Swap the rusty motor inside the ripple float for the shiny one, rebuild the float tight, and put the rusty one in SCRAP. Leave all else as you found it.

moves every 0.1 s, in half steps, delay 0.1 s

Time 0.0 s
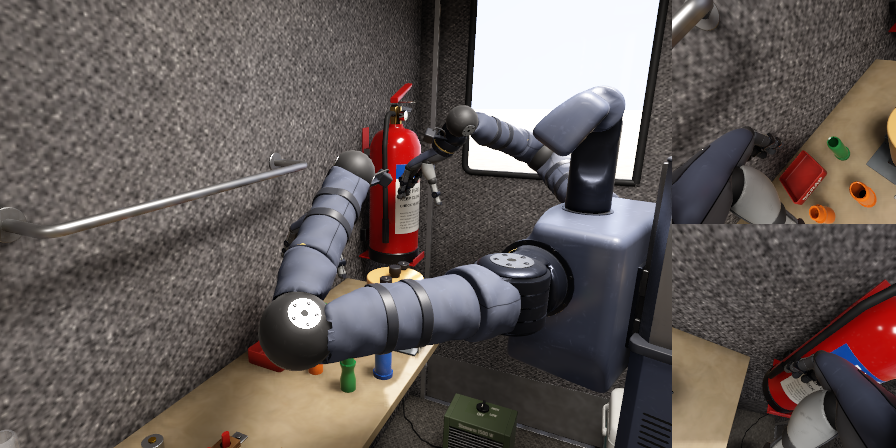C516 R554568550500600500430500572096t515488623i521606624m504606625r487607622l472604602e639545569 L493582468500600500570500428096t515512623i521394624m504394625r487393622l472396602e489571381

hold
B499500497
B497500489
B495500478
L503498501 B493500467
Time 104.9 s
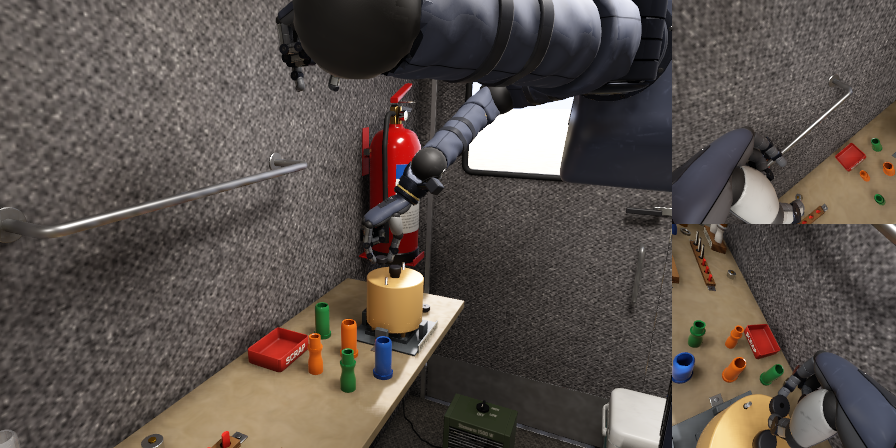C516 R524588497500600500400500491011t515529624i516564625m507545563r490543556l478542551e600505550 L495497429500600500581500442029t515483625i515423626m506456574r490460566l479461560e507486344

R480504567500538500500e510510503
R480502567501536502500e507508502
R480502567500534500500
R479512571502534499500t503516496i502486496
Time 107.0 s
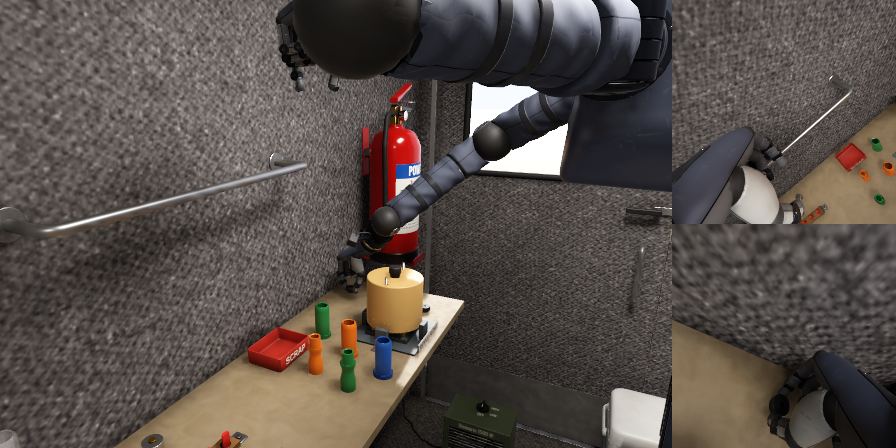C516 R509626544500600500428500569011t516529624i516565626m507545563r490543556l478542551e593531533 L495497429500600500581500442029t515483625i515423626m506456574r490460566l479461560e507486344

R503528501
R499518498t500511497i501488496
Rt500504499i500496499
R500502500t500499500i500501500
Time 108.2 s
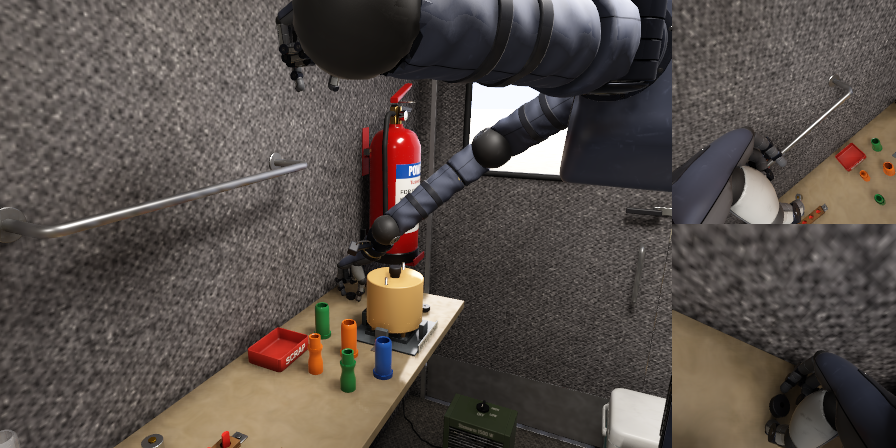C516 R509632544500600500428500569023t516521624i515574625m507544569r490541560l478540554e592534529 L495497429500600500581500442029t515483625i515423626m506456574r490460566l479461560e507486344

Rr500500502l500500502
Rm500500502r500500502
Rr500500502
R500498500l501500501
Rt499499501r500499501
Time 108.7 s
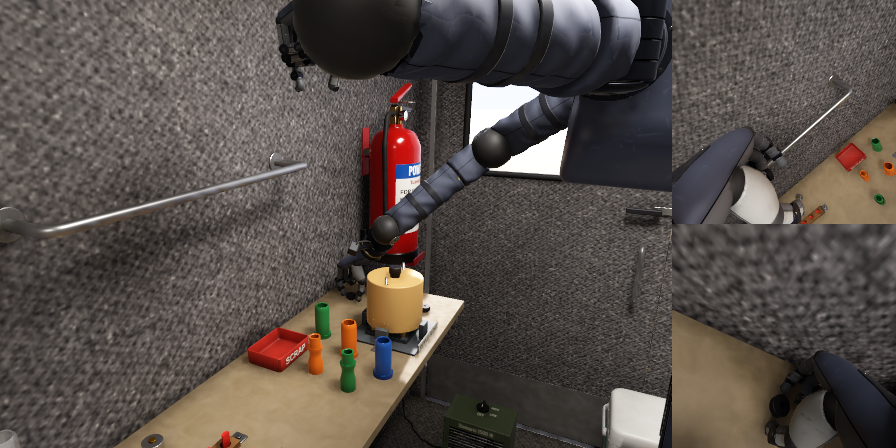C516 R509632544500600500428500569023t516520624i516574626m506543574r490541565l478540558e592534529 L495497429500600500581500442029t515483625i515423626m506456574r490460566l479461560e507486344

hold
hold
R502488499
R502476499
R501468502
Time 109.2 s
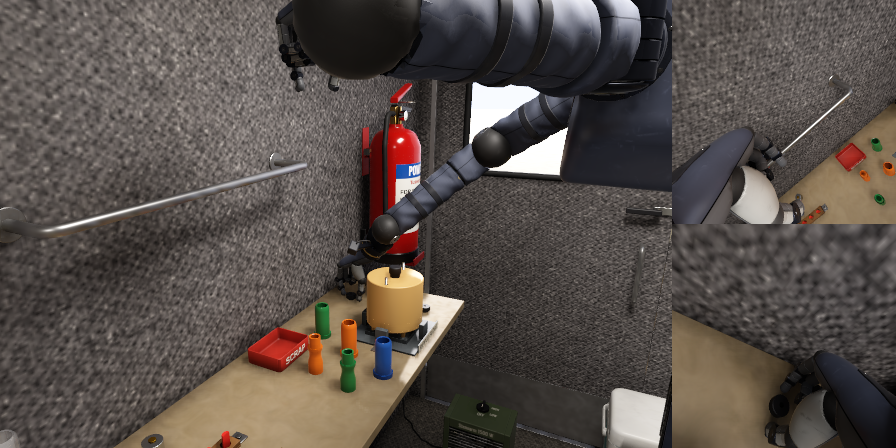C516 R510631544500600500428500569024t515519625i516574626m506544574r490540566l479540559e592534530 L495497429500600500581500442029t515483625i515423626m506456574r490460566l479461560e507486344

R501460502
R500440500e510460539
R502422495e513448546
R512412481499496498500e522444549
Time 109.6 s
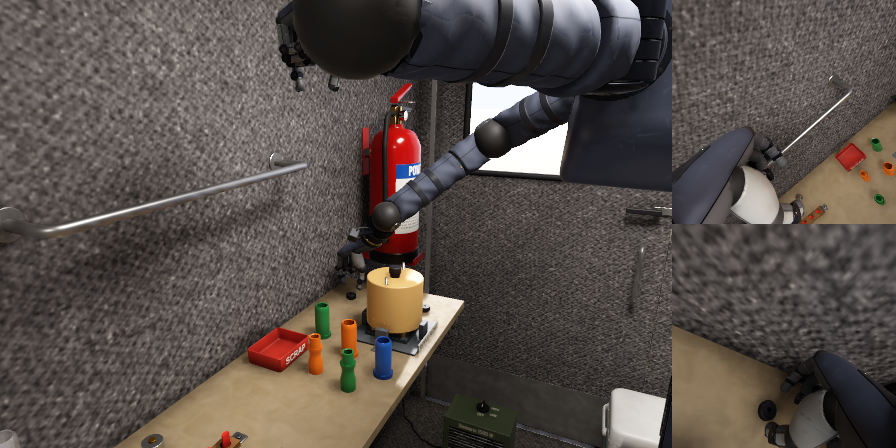C516 R509621544499600500428499569024t515519625i516574626m506544574r490540566l479540559e594528536 L495497429500600500581500442029t515483625i515423626m506456574r490460566l479461560e507486344

R520410463497494499500t500499500i499501500e528448547
R529416445500490500500e527454539
R537428431500488500500e524462532
R540436424499488498500e522470524
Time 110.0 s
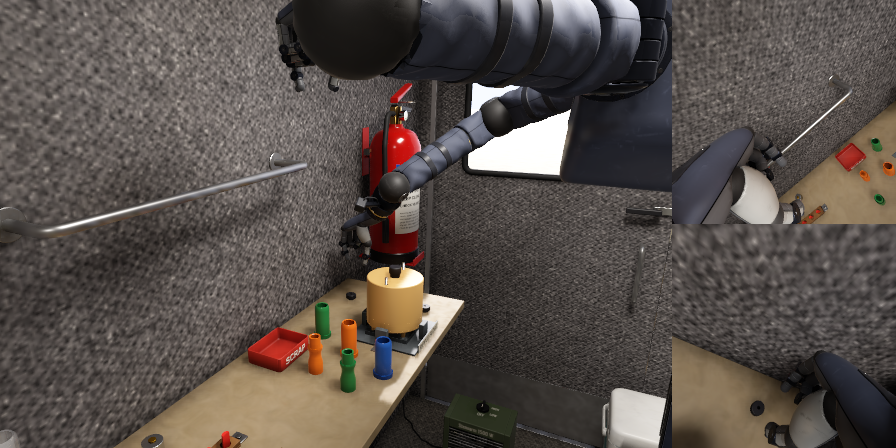C516 R513602537499600500425499566025t515519625i515575626m506544574r490540566l479540559e600517546 L495497429500600500581500442029t515483625i515423626m506456574r490460566l479461560e507486344

R541442421499486498500e515474518
R544452416499484498500e509480512
R546464411499484498500e502488506
R546474411499486498500e495498498
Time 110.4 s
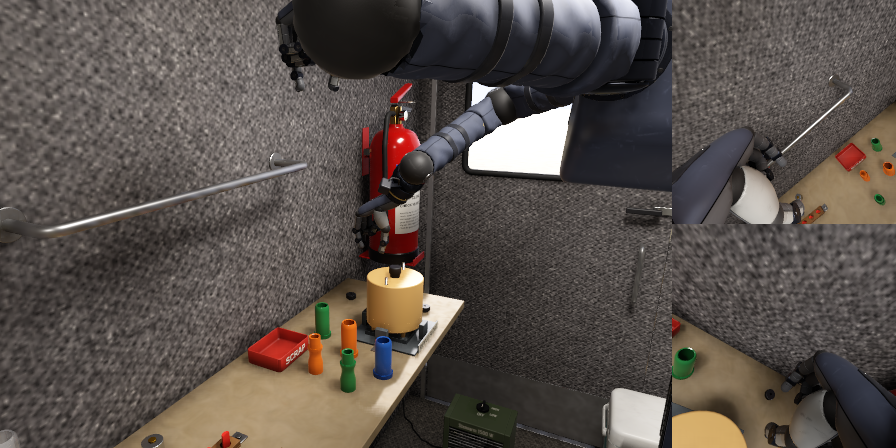C516 R523590520500600500419499558026t515519625i515575626m506544574r490540566l479540559e603511551 L495497429500600500581500442029t515483625i515423626m506456574r490460566l479461560e507486344

R542482417499486498500e492502495
R535490434499488498500e492504495
R524494455500492500500l500499501e492504495
R513496476
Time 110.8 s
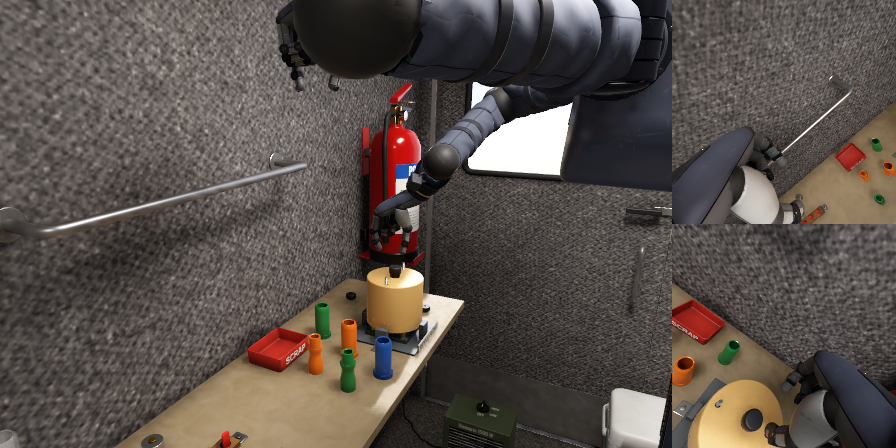C516 R532585502500600500413500550026t515519625i515575626m506544574r490540566l479540559e602511550 L495497429500600500581500442029t515483625i515423626m506456574r490460566l479461560e507486344

hold
hold
hold
R500520500
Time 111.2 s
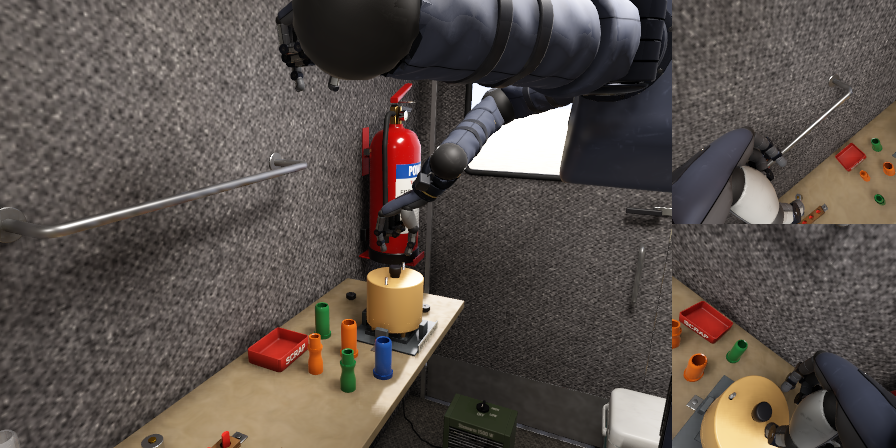C516 R533585499500600500412500548026t515519625i515575626m506544574r490540566l479539560e601512549 L495497429500600500581500442029t515483625i515423626m506456574r490460566l479461560e506486344

R499540498
R501546497500498500500
R500540500
R501530502
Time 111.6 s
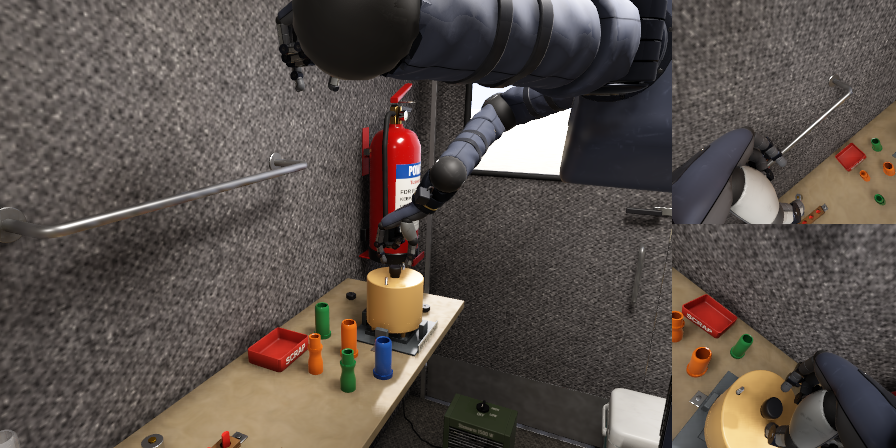C516 R533592499500600500412500548026t515519625i515575626m506544574r490540566l479539560e601516548 L495497429500600500581500442029t515483625i515423626m506456574r490460566l479461560e506486344

R502520499t500506500i500495500
R500510500t500512500i500488500
Rt501507499i501494499m500500499l500501499e496494499
Rt500503500i500497500m500500501l500501500
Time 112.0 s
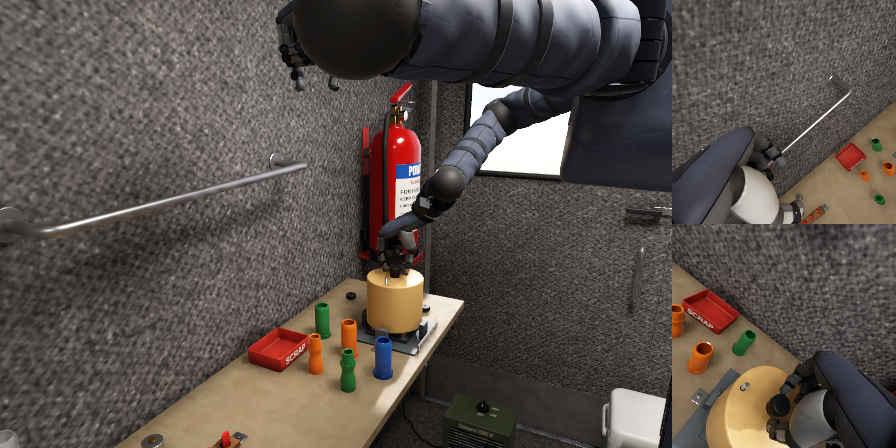C516 R533596499500600500412500548015t515526625i515568626m506544574r490540566l479539560e602519547 L495497429500600500581500442029t515483625i515423626m506456574r490460566l479461560e506486344

Rt500502499i500497499m500500501
Rt501510498i501489498m500500499r500501499l500500499
Rt501517495i502482495m500500497r500500497l501500497
Rt502520494i503480494
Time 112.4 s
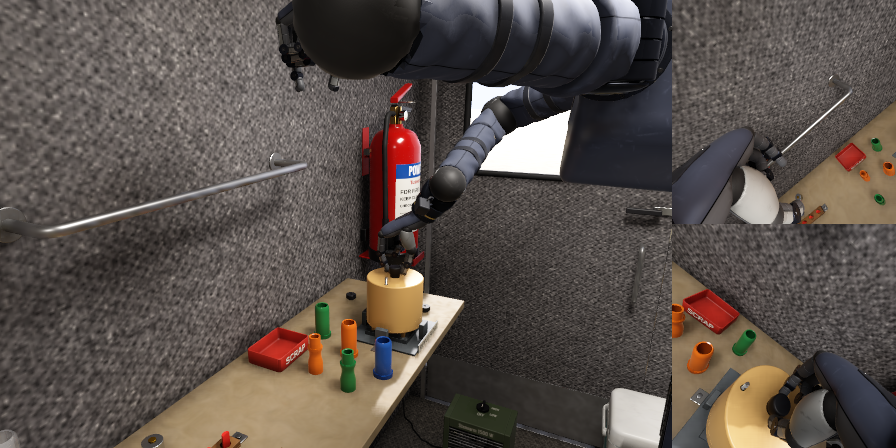C516 R533596499500600500412500548011t515528624i515565625m506544574r490540565l478539559e601518547 L495497429500600500581500442029t515483625i515423626m506456574r490460566l479461560e507486344

Rm500500497r500500497l501501497
Rt502520494m500500497r500500497
Rm500500497r500500497l500500498
R500496500m500500497r500500497l500500498
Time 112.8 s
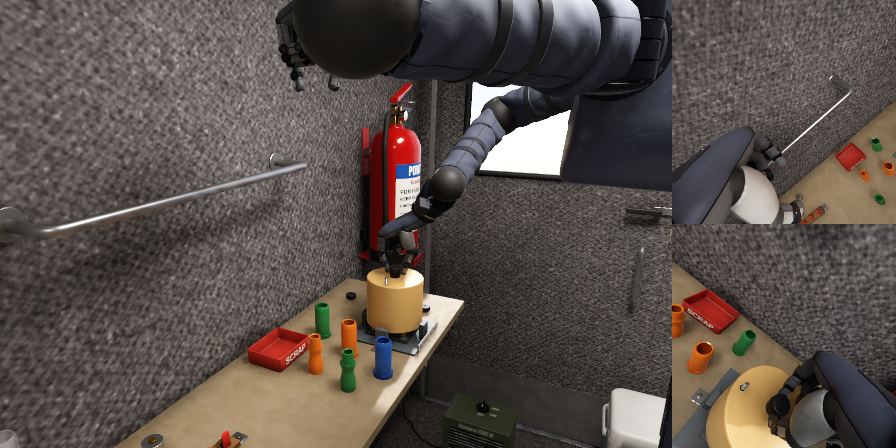C516 R533596499500600500412500548010t515529624i515564625m506544570r490540561l479540555e601518547 L495497429500600500581500442029t515483625i515423626m506456574r490460566l479461560e507486344

R500478500
R500460500m500500497r500501497l500501498
R500448500
R502444499m500500497l500501498
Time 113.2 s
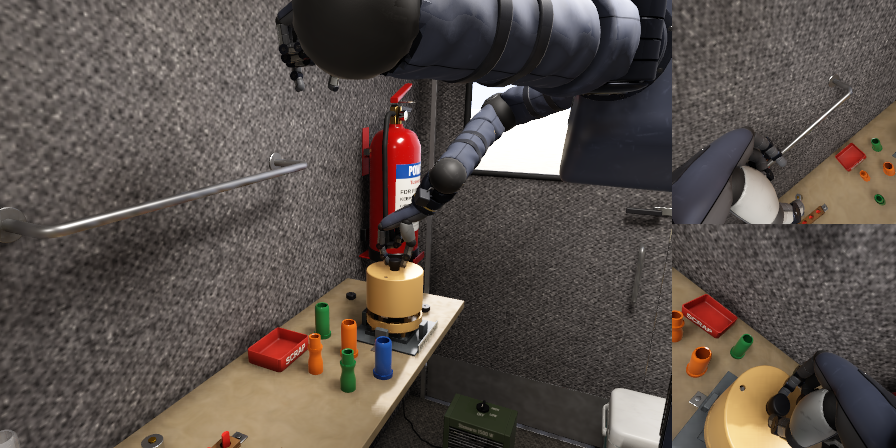C516 R533591499500600500412500548010t515529624i515564625m506544566r490541558l479541553e601516548 L495497429500600500581500442029t515483625i515423626m506456574r490460566l479461560e507486344

R501442502m500500497r499501499e498462511
R500442500
R500442500
R500444500m500501499r500501499
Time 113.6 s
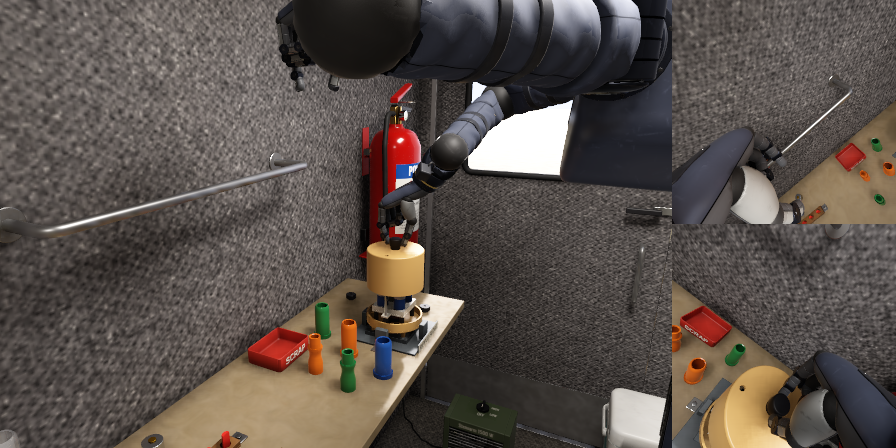C516 R533578499500600500412500548010t515529624i515564625m506544563r490541557l478541552e601509550 L495497429500600500581500442029t515483625i515423626m506456574r490460566l479461560e507486344

R499442503
R493444505
R465460521e492468501
R433482539e486476497
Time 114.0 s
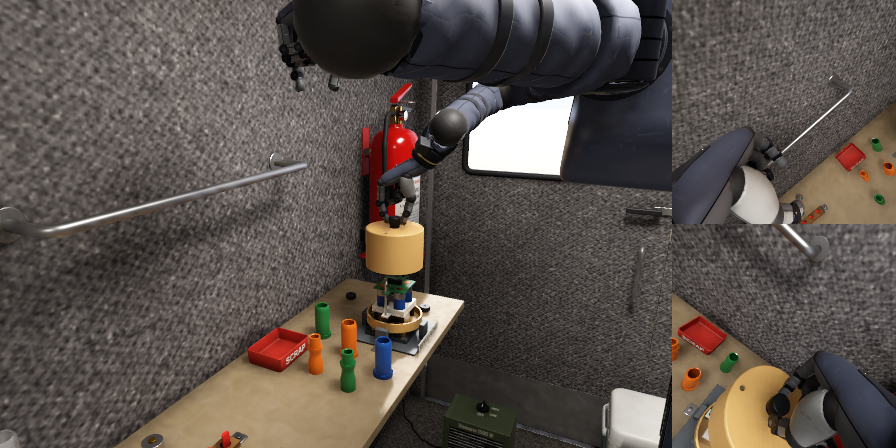C516 R532567500500600500412500548011t515529624i515564625m506545562r490542556l478541551e602503552 L495497429500600500581500442029t515483625i515423626m506456574r490460566l479461560e507486344

R416496550e479486490
R411502554e479494489
R414512551e475504484
R420528549e468516476
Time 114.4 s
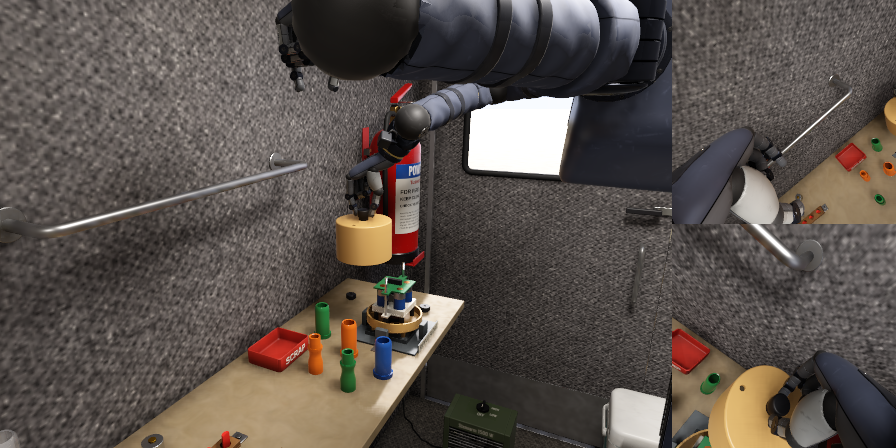C516 R514566511500600500412500548011t515529624i515564625m506545562r490542556l478541551e597499550 L495497429500600500581500442029t515483625i515423626m506456574r490460566l479461560e506486344

R433554539e469528473
R448574532
R463592522
R476598515
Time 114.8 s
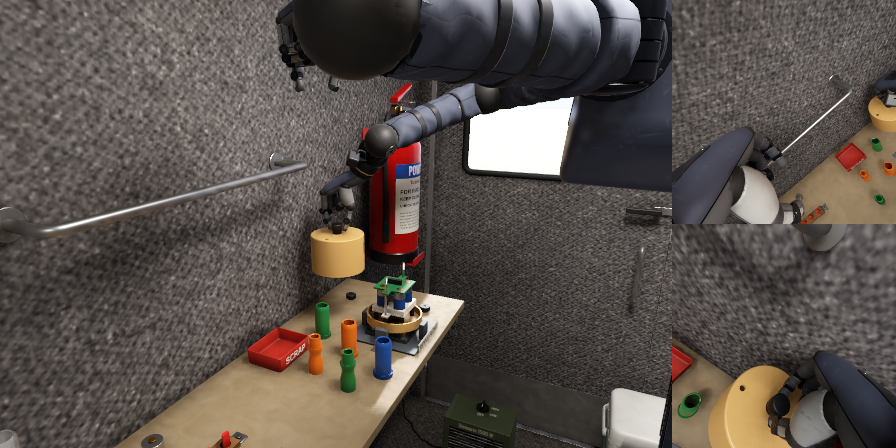C516 R500579519501600500412501548011t515529624i515564625m506545562r490542556l478541551e591505544 L495497429500600500581500442029t515483625i515423626m506456574r490460566l479461560e506486344

R488598509e486552469
R497590503e489546470
R501572497
R503550497
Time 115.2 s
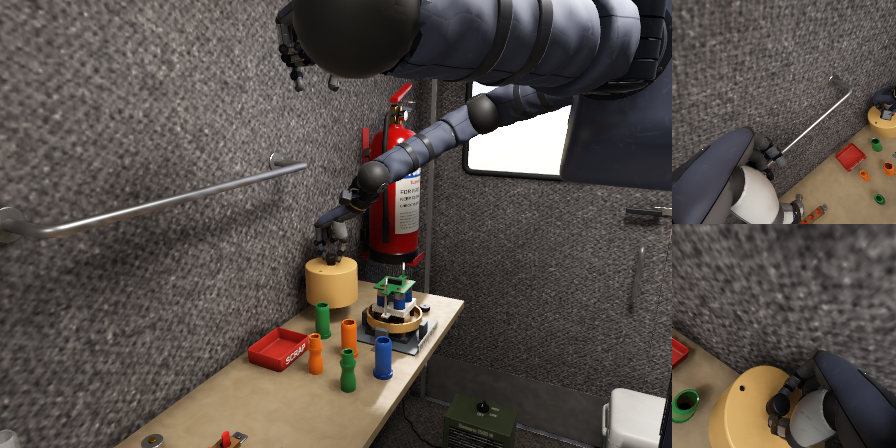C516 R497599521501600500412500548011t515529624i515564625m506545562r490542556l478541551e588516538 L495497429500600500581500442029t515483625i515423626m506456574r490460566l479461560e507486344

R502524499
hold
hold
hold
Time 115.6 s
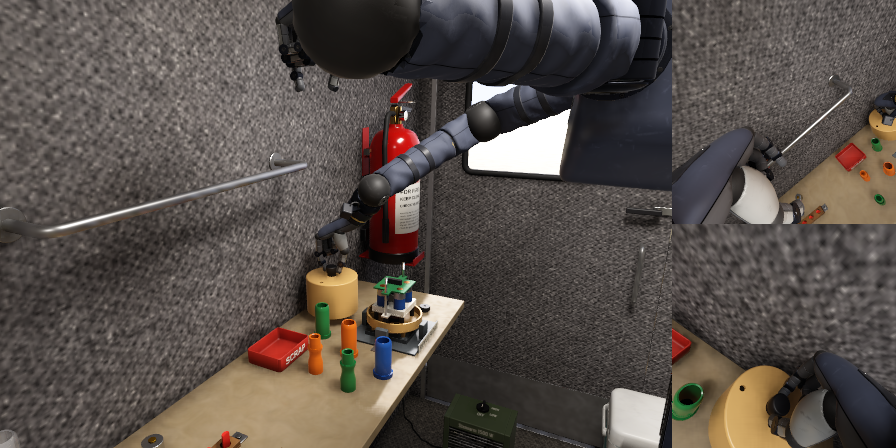C516 R497603521500600500412500548011t515529624i515564625m506545562r490542556l478541551e587520535 L495497429500600500581500442029t515483625i515423626m506456574r490460566l479461560e507486344

hold
R500514500
R500530500500502500500
R502528499
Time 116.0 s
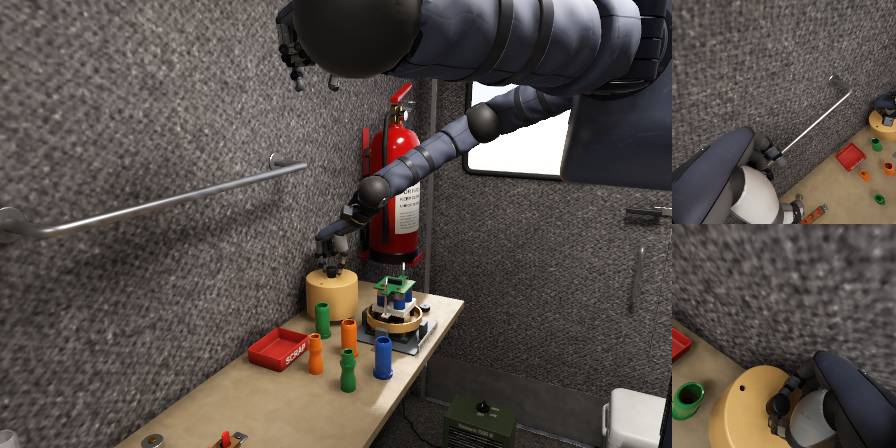C516 R498606521500600500412500548011t515529624i515564625m506545562r490542556l478541551e587521535 L495497429500600500581500442029t515483625i515423626m506456574r490460566l479461560e507486344

R502518499t501515496i502485496
R500508500t501505499i501495499
Rt500499500i500501500
Rt500498500i500502500
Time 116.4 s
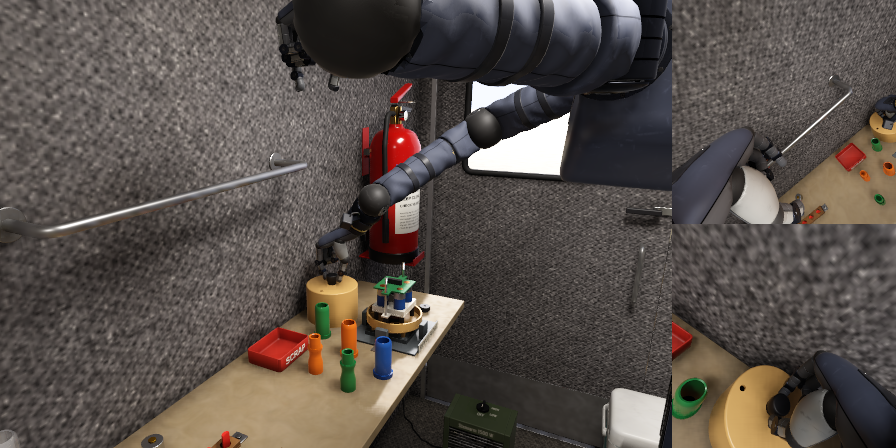C516 R498609520500600500412500548012t515528624i515565626m506545562r490542556l478541551e587523533 L495497429500600500581500442029t515483625i515423626m506456574r490460566l479461560e507486344

Rt500497500i500503500
Rt500496500i500504500
Rt500492500i500508500m500499505r500500503l500499502
Rm500499506r500499504l501498506
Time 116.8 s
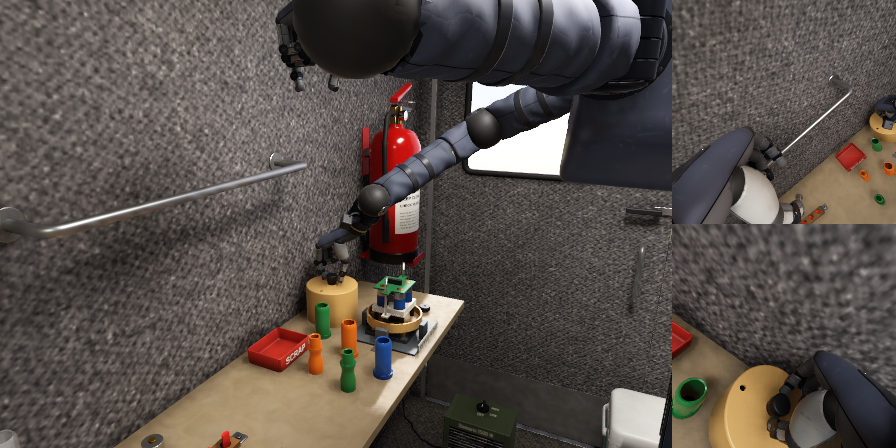C516 R497609520500600500412500548018t515524624i515569626m506545563r490542556l478541551e587524533 L495497429500600500581500442029t515483625i515423626m506456574r490460566l479461560e507486344

Rm500501507r500498507
Rm500500506l500499502
Rm500500505r500499505l500500502
Rm500499504r500500502
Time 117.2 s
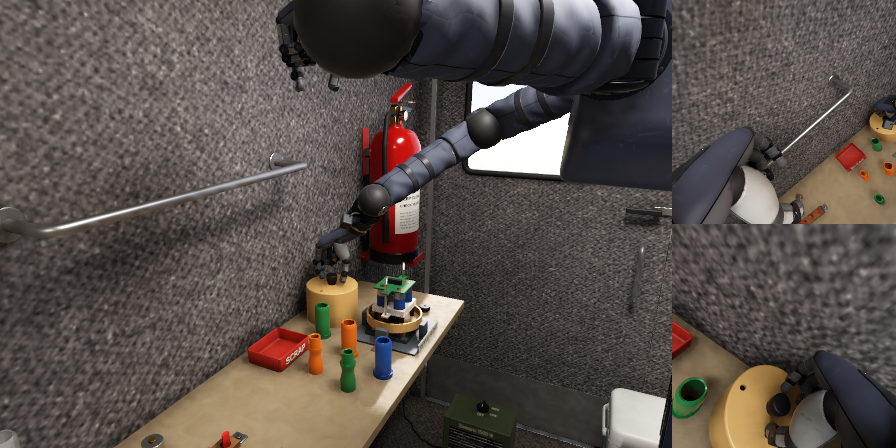C516 R498609520500600500412500548026t515518624i515575626m506544571r490540563l478539557e587524532 L495497429500600500581500442029t515483625i515423626m506456574r490460566l479461560e507486344

Rr500500502
Rl500500502
hold
R500498500
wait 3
R503488501
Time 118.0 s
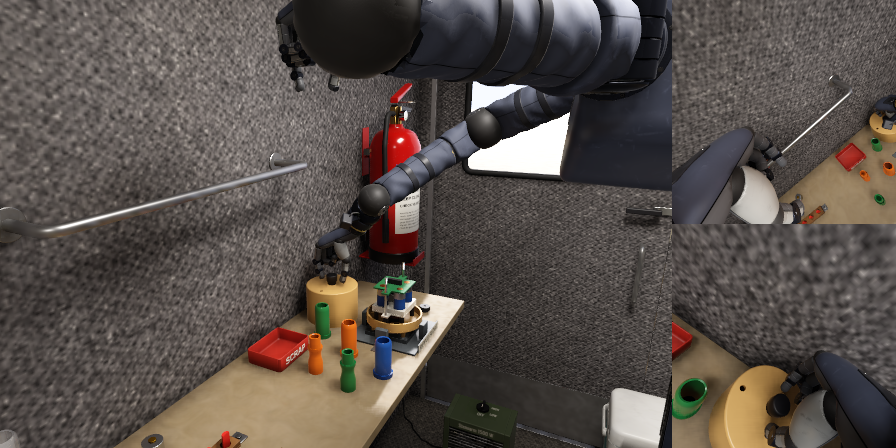C516 R497609520500600500412500548026t515518624i515575626m506543574r490540566l478539560e587523533 L495497429500600500581500442029t515483625i515423626m506456574r490460566l479461560e507486344

R503476501
R500470500e498478513
R504468499
R516458490
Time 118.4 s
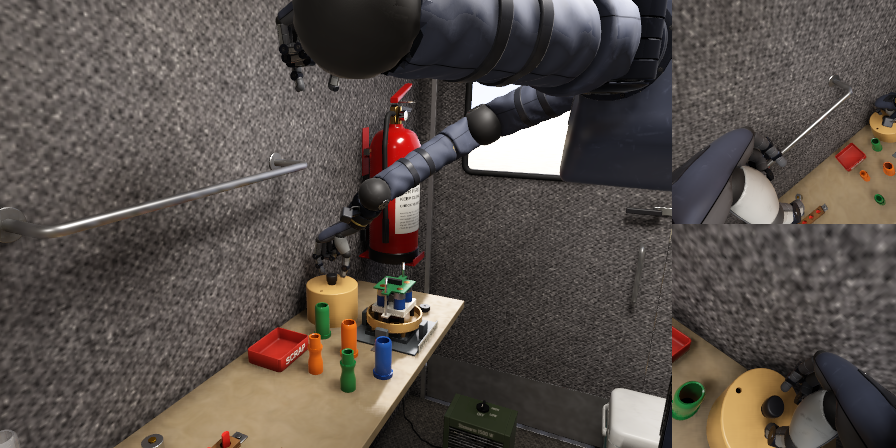C516 R498605521500600500413500548026t515518624i515575626m506543574r490540566l478539560e587521535 L495497429500600500581500442029t515483625i515423626m506456574r490460566l479461560e507486344

R533448479
R554446467
R574450458e536474540
R587464451e536480536
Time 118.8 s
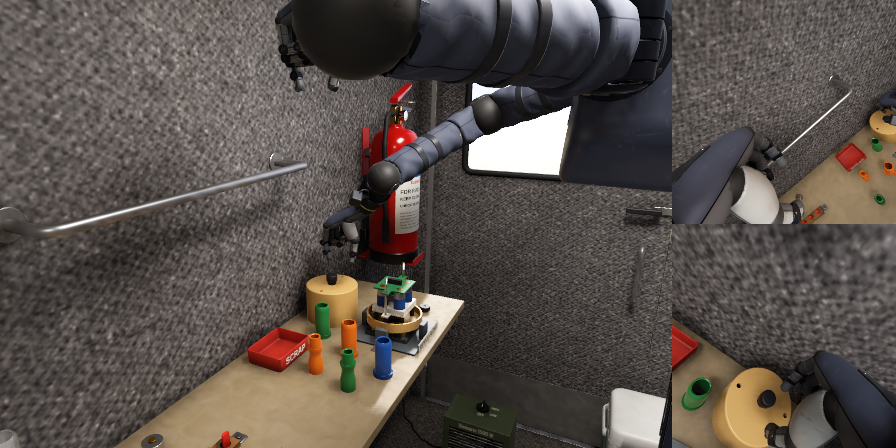C516 R504595516500600501412499548026t515518624i515575626m506543574r490540566l478539560e592516541 L495497429500600500581500442029t515483625i515423626m506456574r490460566l479461560e507486344

R591478445e535496526
R589492446e532506518
R582500451e526510512
R565510461
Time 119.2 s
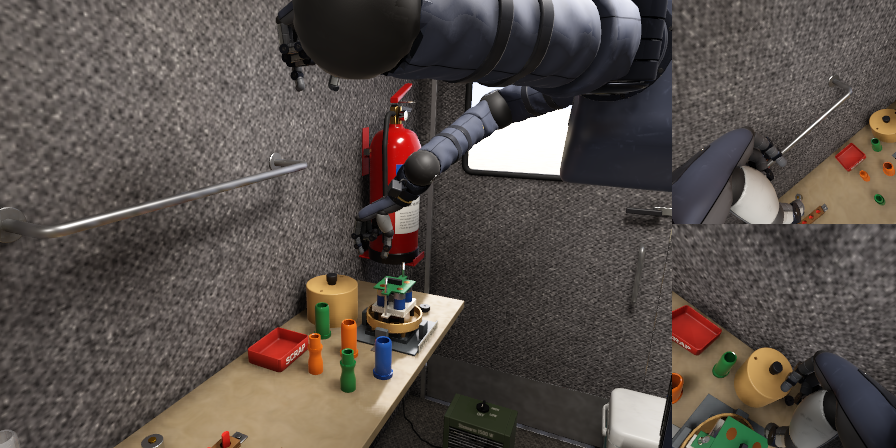C516 R523589505499600501412499548026t515518624i515575626m506543574r490540566l478539560e600514547 L495497429500600500581500442029t515483625i515423626m506456574r490460566l479461560e507486344

R542512474
R519510489
hold
R500500500
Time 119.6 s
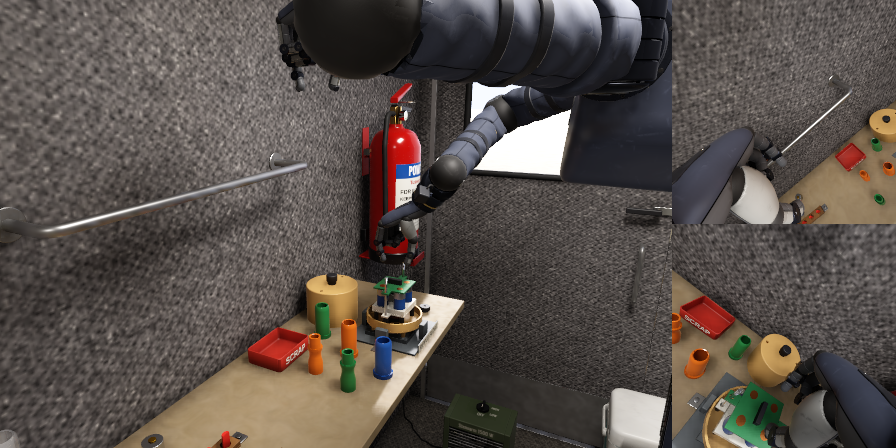C516 R533591499500600500412499548026t515518624i515575626m506543574r490540566l478539560e603517548 L495497429500600500581500442029t515483625i515423626m506456574r490460566l479461560e507486344

hold
R500502500
R499520498
R501538497
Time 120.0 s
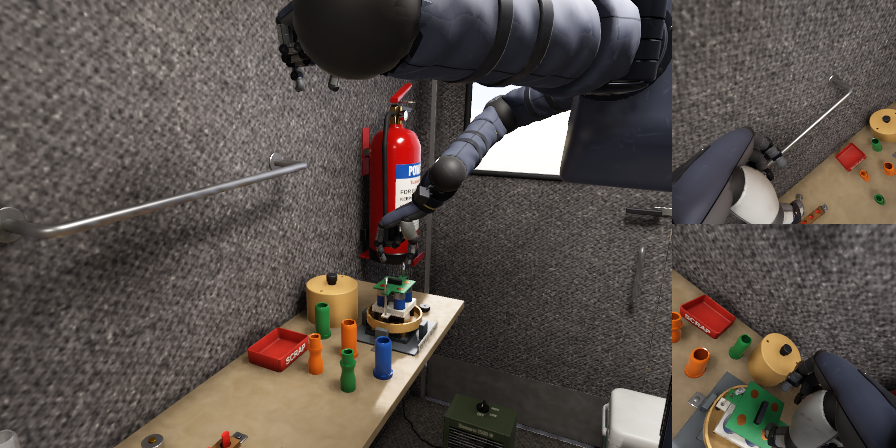C516 R533591499500600500412500548026t515518624i515575626m506543574r490540566l478539560e603517548 L495497429500600500581500442029t515483625i515423626m506456574r490460566l479461560e507486344

R501542497
R500538500e499516492
R500530500e497510492
R500520500t500505500i500495500
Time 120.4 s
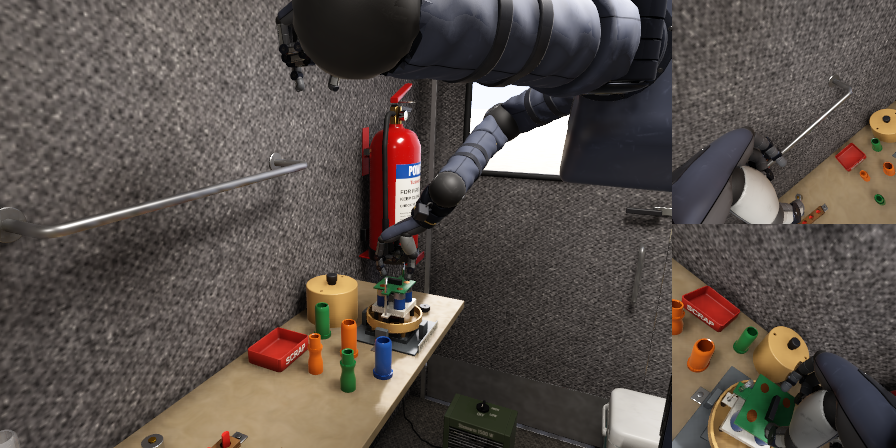C516 R533600499500600500413500548026t515518624i515575626m506543574r490540566l478539560e602521546 L495497429500600500581500442029t515483625i515423626m506456574r490460566l479461560e507486344

R500510500t500511500
Rt500505500i500494500
Rt500504500i500494500
R500500500t500500499i500497500
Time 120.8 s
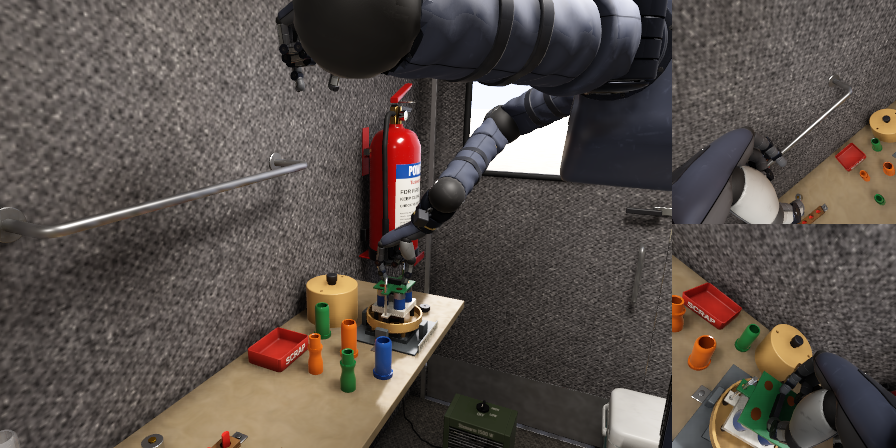C516 R533602499500600500412500548017t515525625i515570626m507543574r490540566l478539560e602523545 L495497429500600500581500442029t515483625i515423626m506456574r490460566l479461560e507486344

Rt501506499i501495499m500500499l501500499
Rt501512497i501490497m500500497r500500497l501500497
Rt501516496i501487496
Rm500500497r500500497
Ri502486496m500500497r500500497l501500498
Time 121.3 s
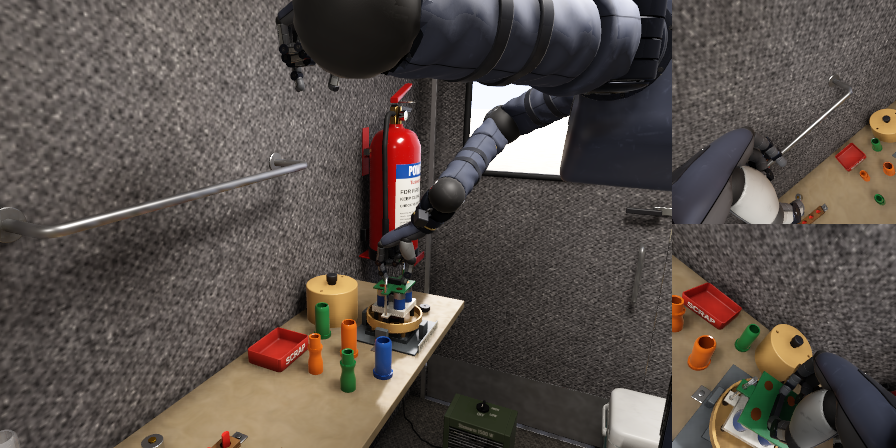C516 R533602499500600500412500548015t515526624i515568625m507543571r490540563l479539557e602523545 L495497429500600500581500442029t515483625i515423626m506456574r490460566l479461560e507486344

Rm500500497l501500498
R500496500m500500497r500500497l500500498
R500478500m500500497r500500497l500500498
R500458500
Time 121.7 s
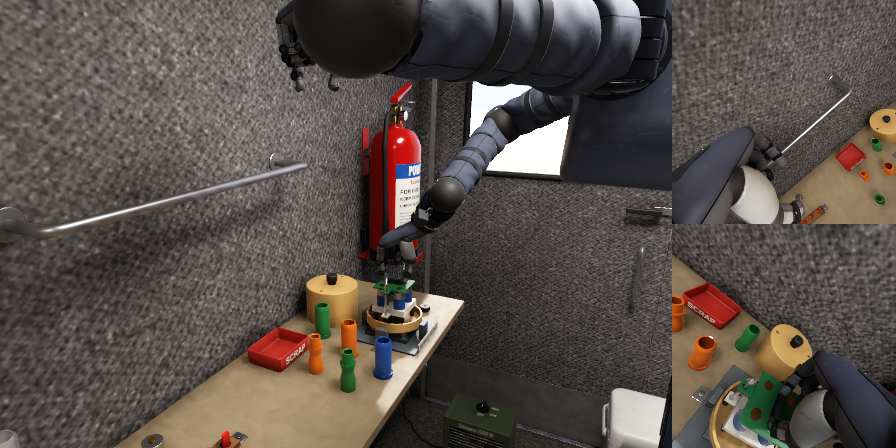C516 R533601499500600500412500548014t515526624i515568625m507544568r490540560l479540555e602523545 L495497429500600500581500442029t515483625i515423626m506456574r490460566l479461560e507486344

R500446500m500500497r500501498l500501498e499470515
R501442504e500464517
R507452531e520464527
R516468560m500501498r499501499l500501499e545464537
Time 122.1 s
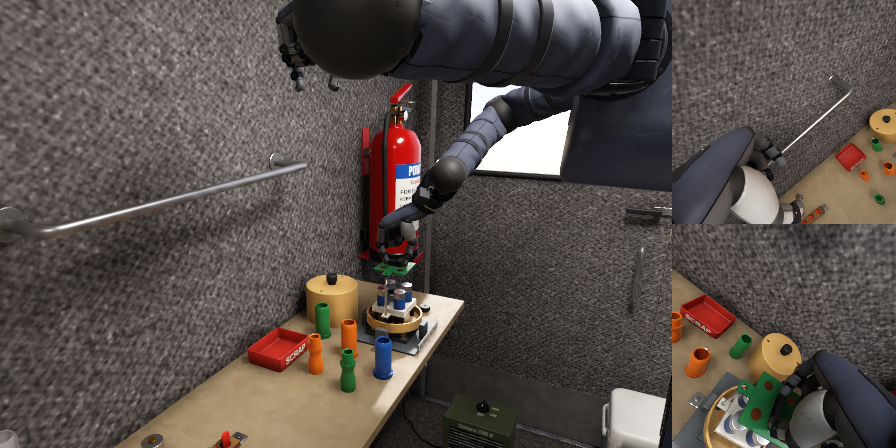C516 R533590500500600500412500548014t515526624i515568625m507544564r490540558l479540552e602517548 L495497429500600500581500442029t515483625i515423626m506456574r490460566l479461560e507486344

R523486585497500499500e564468541
R526498599e574470539
R527512603r500501499l500501499e573478531
R524524600e563486522
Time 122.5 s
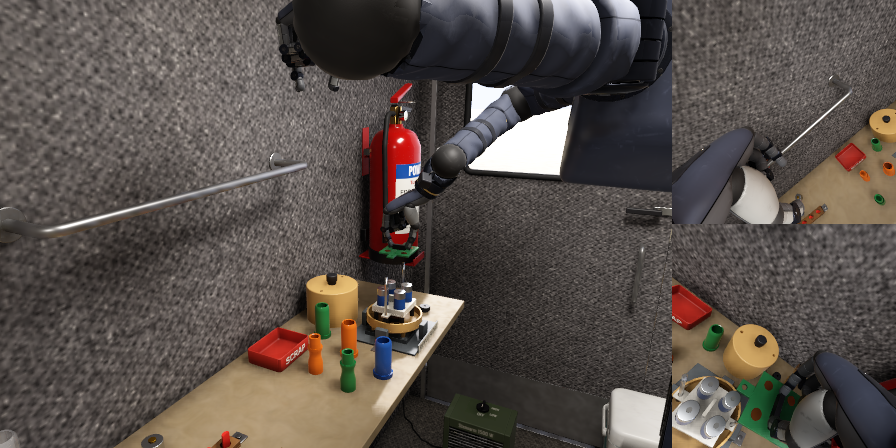C516 R538587519500600499412501548015t515526624i515568625m507545563r490541557l478541552e615510556 L495497430500600500581500442029t515483625i515423626m506456574r490460566l479461560e507486344

R520550584e546504511
R515572569r500502499e530522502
R513588553e514536493
R511596541e502544487
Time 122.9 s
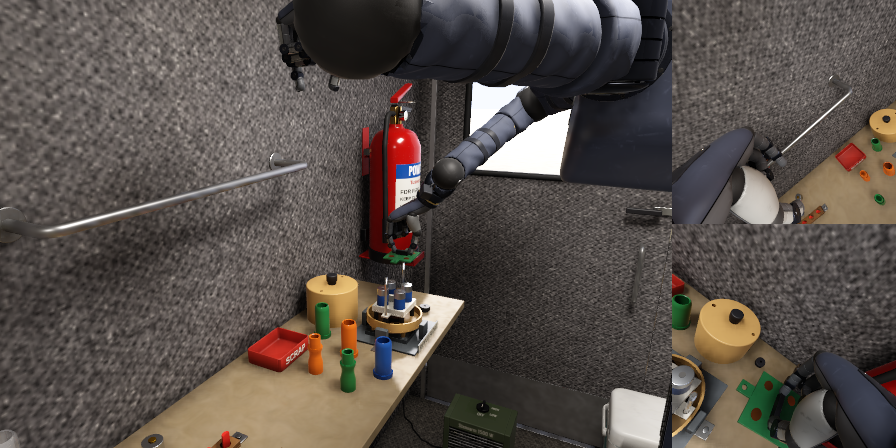C516 R542600536501600499412501548015t515526624i515568625m507545563r490543556l478542551e625510559 L495497429500600500581500442029t515483625i515423626m506456574r490460566l479461560e507486344

R506598523501500502500e491550480
R503592509e487554477
R501572502e487546477
R500552500e491534482
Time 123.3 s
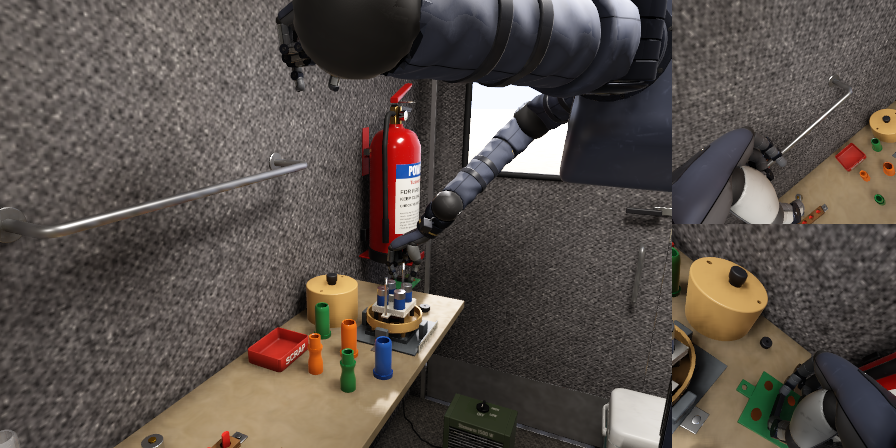C516 R543620541500600499412501548015t515526624i515568625m507545563r490543556l478542551e624521555 L495497429500600500581500442029t515483625i515423626m506456574r490460566l479461560e507486344

R499526498
R501508497
hold
hold
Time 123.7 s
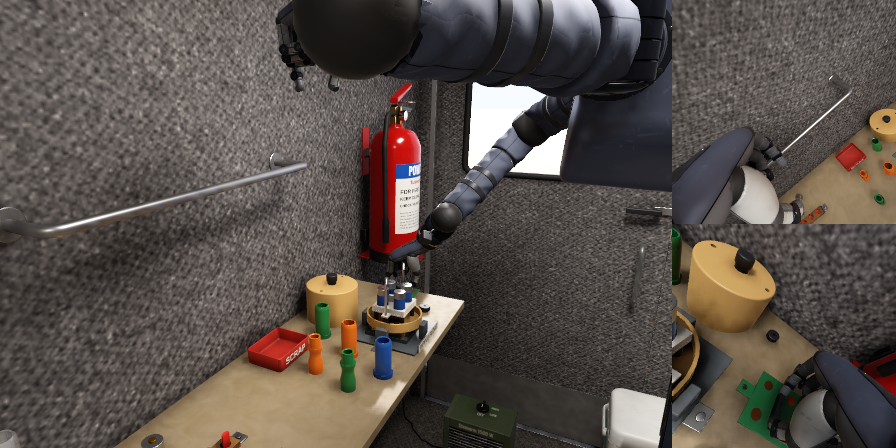C516 R543625540500600499412500548015t515526624i515568625m507545563r490543556l478542551e623525552 L495497429500600500581500442029t515483625i515423626m506456574r490460566l479461560e507486344

hold
R501514502
R501528502498502501500
R500528500
R500518500t501511498i501490498
